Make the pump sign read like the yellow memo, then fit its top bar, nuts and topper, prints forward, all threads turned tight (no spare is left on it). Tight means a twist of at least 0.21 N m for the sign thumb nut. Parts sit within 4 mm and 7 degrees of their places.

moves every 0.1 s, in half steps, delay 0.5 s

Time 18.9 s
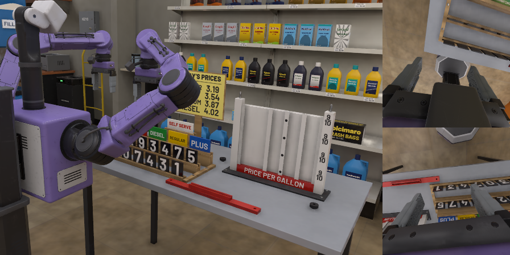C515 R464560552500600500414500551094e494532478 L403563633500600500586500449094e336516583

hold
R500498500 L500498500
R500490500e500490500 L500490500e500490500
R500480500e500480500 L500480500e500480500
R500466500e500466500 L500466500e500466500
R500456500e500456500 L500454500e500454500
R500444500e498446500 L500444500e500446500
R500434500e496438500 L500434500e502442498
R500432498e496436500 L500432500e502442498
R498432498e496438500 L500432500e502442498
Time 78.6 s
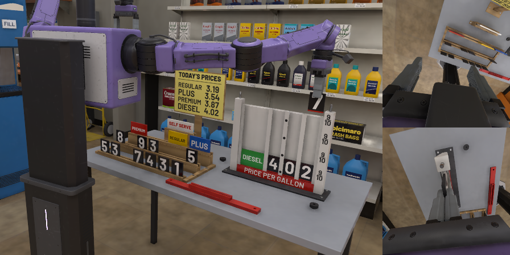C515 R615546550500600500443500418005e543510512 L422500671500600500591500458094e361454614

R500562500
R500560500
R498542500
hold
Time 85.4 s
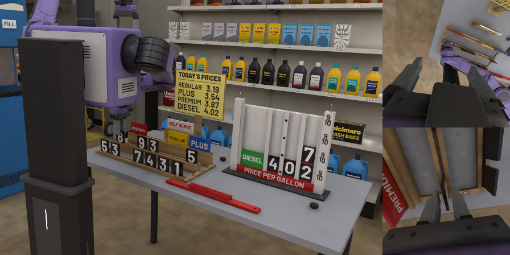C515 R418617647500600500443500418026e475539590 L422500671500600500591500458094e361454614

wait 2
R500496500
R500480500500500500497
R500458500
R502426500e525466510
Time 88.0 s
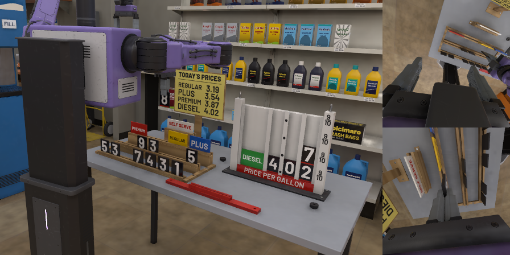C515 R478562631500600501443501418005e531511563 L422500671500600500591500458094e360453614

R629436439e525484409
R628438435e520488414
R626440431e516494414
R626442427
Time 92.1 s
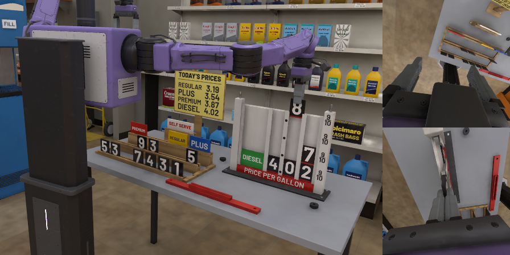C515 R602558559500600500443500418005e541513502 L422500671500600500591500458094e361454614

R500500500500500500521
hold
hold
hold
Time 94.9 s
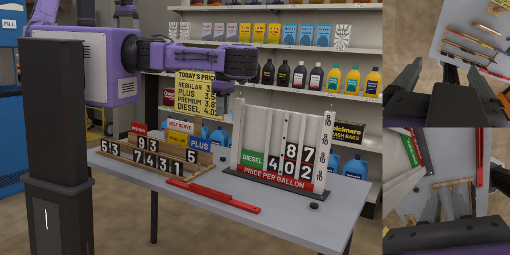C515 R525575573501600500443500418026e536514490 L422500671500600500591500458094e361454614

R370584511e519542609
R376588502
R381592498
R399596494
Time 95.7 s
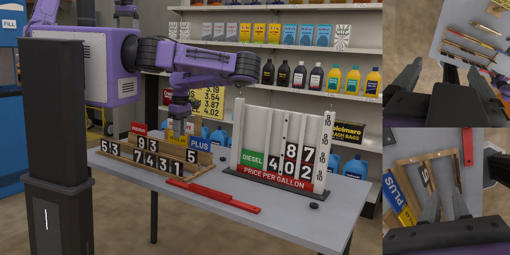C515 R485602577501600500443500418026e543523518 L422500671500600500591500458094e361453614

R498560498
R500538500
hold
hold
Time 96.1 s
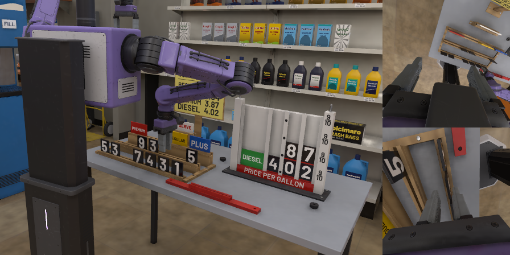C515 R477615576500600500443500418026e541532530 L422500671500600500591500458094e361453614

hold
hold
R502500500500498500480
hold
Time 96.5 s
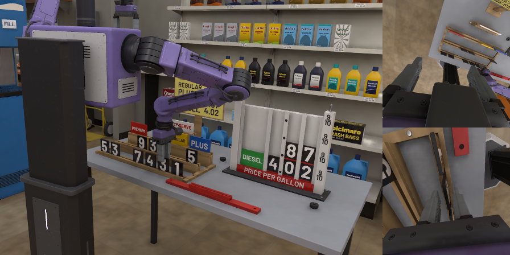C515 R477623576500600500443500418026e540536531 L422500671500600500591500458094e361454614

R500500500
hold
R500496500
R500480500500500500497
R500458500
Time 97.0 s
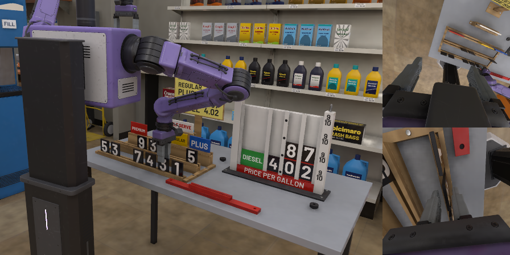C515 R477623576500600500443500418005e540536531 L422500671500600500591500458094e361454614

R502428502
R510402503500502500506
R531386509e516446458
R554378515
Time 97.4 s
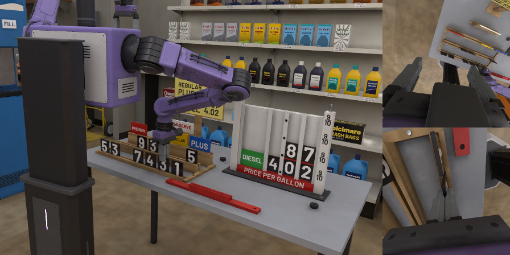C515 R477621576500600500443500418005e540535531 L422500671500600500591500458094e361454614

R576378521
R591382521
R600386518
R604390514
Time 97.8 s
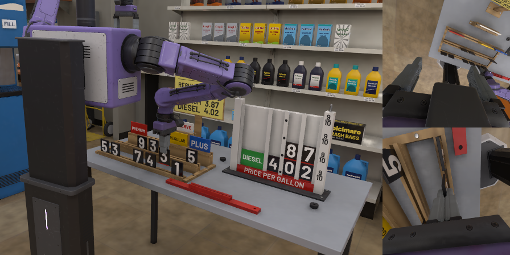C515 R479607577500600500443500418005e542529527 L422500671500600500591500458094e361454614

R609392507
R612394499
R614396493
R615398489
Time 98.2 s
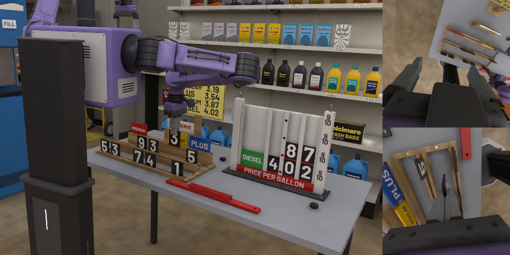C515 R491590580500600500443500418005e543519516 L422500671500600500591500458094e361454614

R615400487
R617400485
R617400483
R617402481
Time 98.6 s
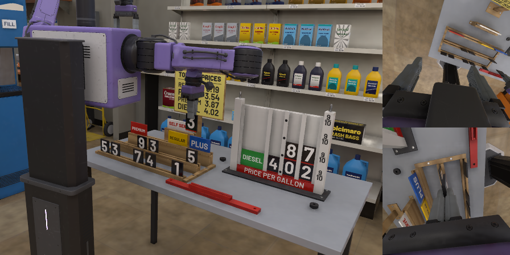C515 R508574581500600500443500418005e541514503 L422500671500600500591500458094e361454614

R618404478
R620406476
R624410476
R628416477
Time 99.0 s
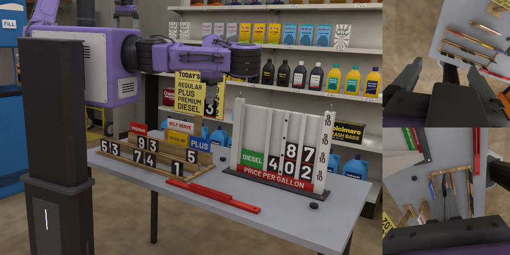C515 R529556578500600500443500418005e539513496 L422500671500600500591500458094e361454614

R632426477
R636438477
R640460476
R642482476
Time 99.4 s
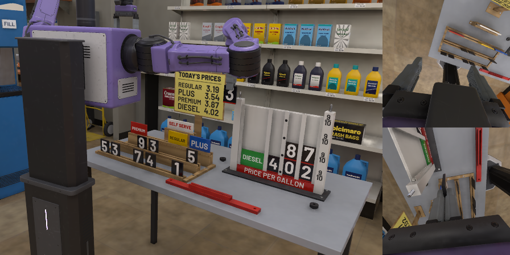C515 R545543575500600500443500418005e539512495 L422500671500600500591500458094e361454614

R635512479
R619534480
R585556488
R553568491
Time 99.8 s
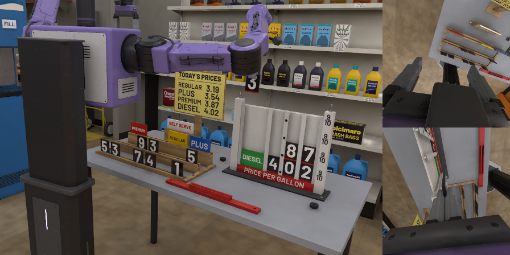C515 R566533572499600500443500418005e540510499 L422500671500600500591500458094e361454614

R526568495
R510560497
R502540500
hold
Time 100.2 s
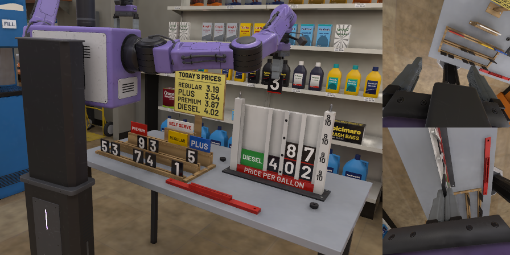C515 R585536569499600500443499418005e541509504 L422500671500600500591500458094e360454614

hold
hold
hold
R500504500
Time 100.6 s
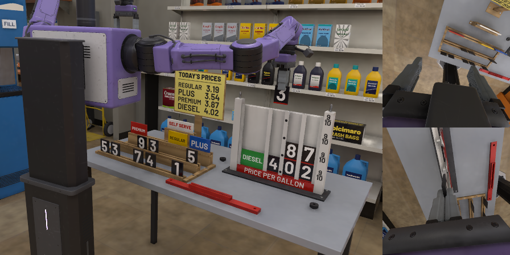C515 R588546569500600500443500418005e541511503 L422500671500600500591500458094e361454614

R500510498
R500520498
R500530498
R498544500
R500556500
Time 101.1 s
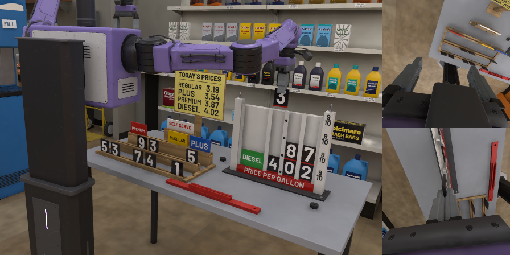C515 R588547569500600500443500418005e541511502 L422500671500600500591500458094e361454614

R500562500
R500560498
R500544498
hold
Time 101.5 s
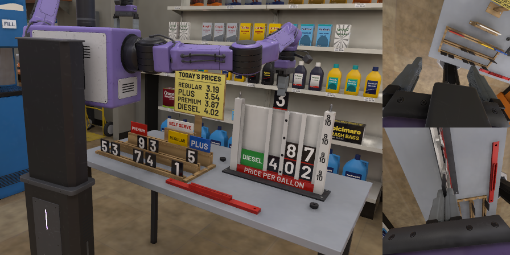C515 R588551569500600500443500418005e541512501 L422500671500600500591500458094e361454614

hold
R500502500
hold
hold
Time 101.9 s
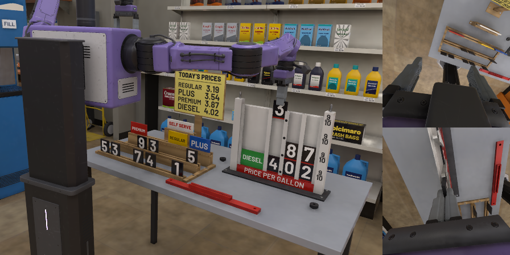C515 R588560569500600500443500418005e540513500 L422500671500600500591500458094e361454614

R500500500500498500521
hold
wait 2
R500488500
R498468500
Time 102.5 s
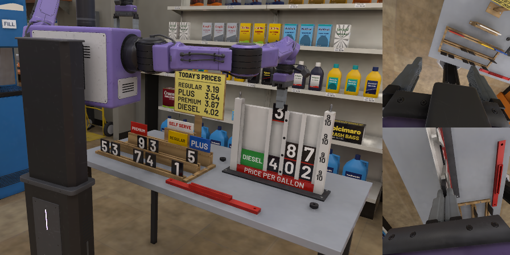C515 R588561569500600500443500418005e540513500 L422500671500600500591500458094e361454614

R492442505
R481420514
R459412532
R431420553
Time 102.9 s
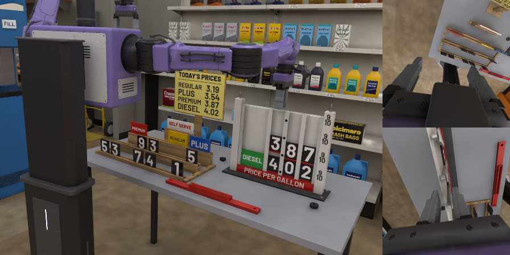C515 R588561569500600500443500418026e540513500 L422500671500600500591500458094e361454614

R406444567
R389470577
R379490578
R375504579
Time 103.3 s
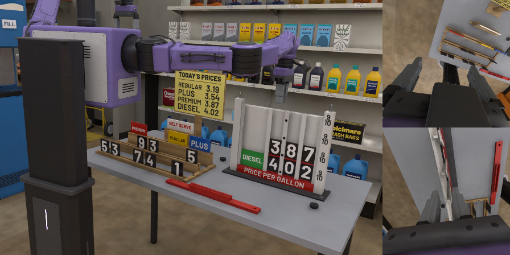C515 R587553570500600500443500418026e541512501 L422500671500600500591500458094e361454614

R373512579
R373516577e509494547
R371520577e507494556
R371522577e508498560
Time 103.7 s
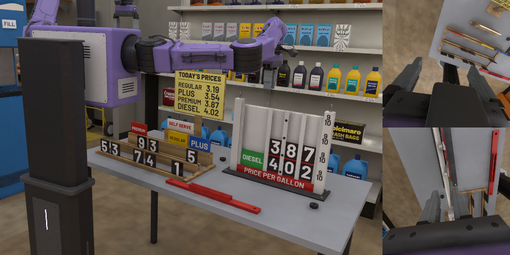C515 R573544580500600500443500418026e542510505 L422500671500600500591500458094e361454614

R371524577
R373526577
R375530577
R375532577
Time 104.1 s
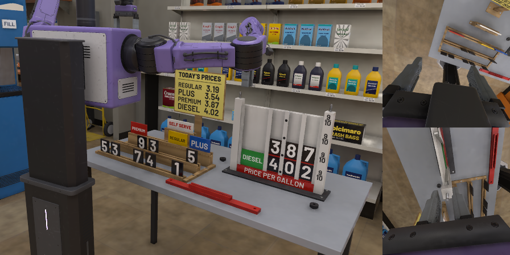C515 R553545592501600500443500418026e543509512 L422500671500600500591500458094e361454614

R375534577e489498597
R375536577e484498600
R377540576e476504607
R377542576e469502610
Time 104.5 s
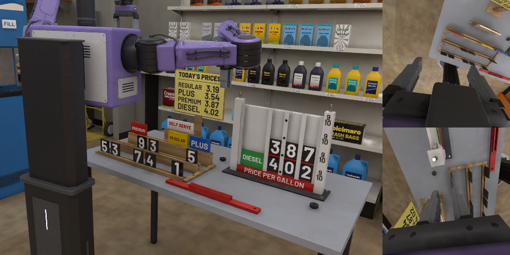C515 R530550605500600500443500418026e543507524 L422500671500600500591500458094e360453614

R379546576e461510612
R379548576e454512609
R381552576e446516608
R383556576e438524607
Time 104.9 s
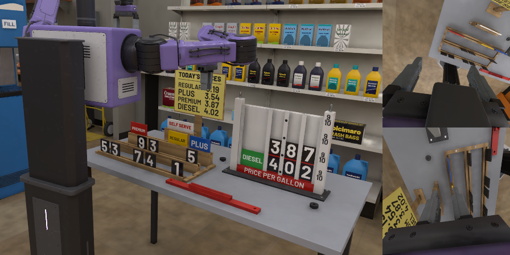C515 R513554616500600500443500418026e541507539 L422500671500600500591500458094e361454614

R385560576e432526601
R387562573e423532600
R387566573e417534593
R389568573e408538587
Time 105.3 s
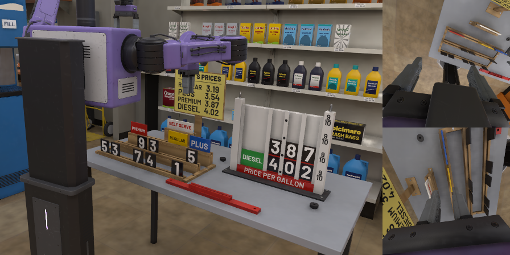C515 R494562628500600499443500418026e534508557 L422500671500600500591500458094e361454614

R391574573e401542580
R393576573e395544573
R396580570e388546565
R400584568e381552556
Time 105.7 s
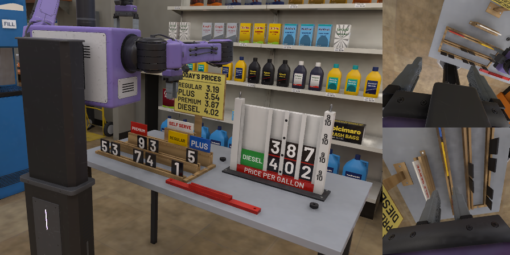C515 R476571639500600499443499418026e522512573 L422500671500600500591500458094e360453614

R413588559e386554543
R432592547e400552528
R455594531e421552516
R478590518e444550505
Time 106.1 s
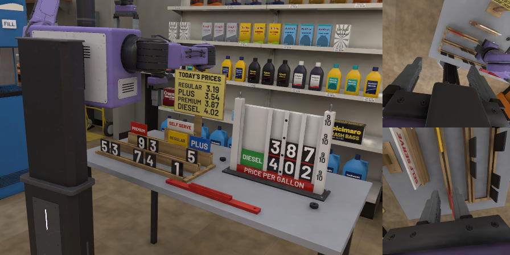C515 R458582650500600499443499418026e506519585 L422500671500600500591500458094e361454614

R493580509
R502566504
R504548502
R502528500
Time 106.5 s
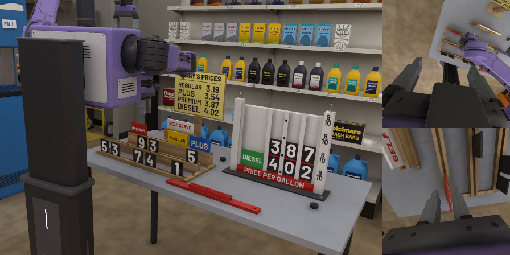C515 R445596659500600499443499418026e489527591 L422500671500600500591500458094e361454614

hold
hold
hold
hold
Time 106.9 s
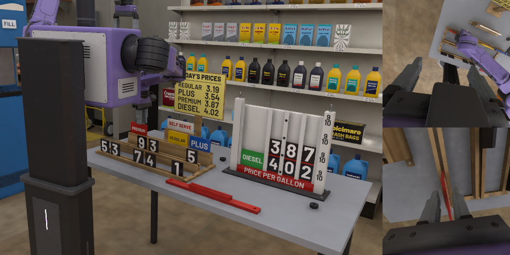C515 R443609661500600500443500418026e484533591 L422500671500600500591500458094e361454614

R502500500500500500480
hold
hold
hold
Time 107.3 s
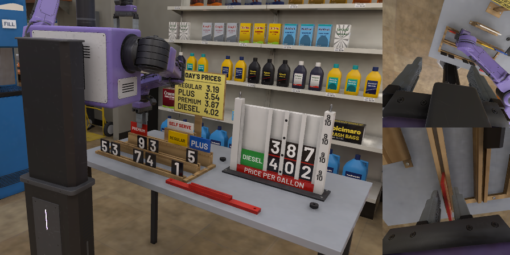C515 R443611661500600500443500418026e484534590 L422500671500600500591500458094e361454614

R500490500
R500472500500500500497
R500444500
R502416500e528458503
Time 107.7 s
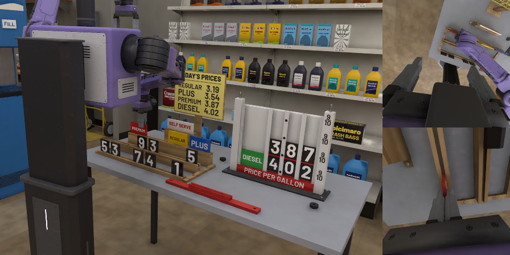C515 R443611661500600500443500418005e484534590 L422500671500600500591500458094e361454614

R517396490500500500506e548450499
R542388480e573444489
R571390465e598442474
R592400455e609446461
R605410447e612450451
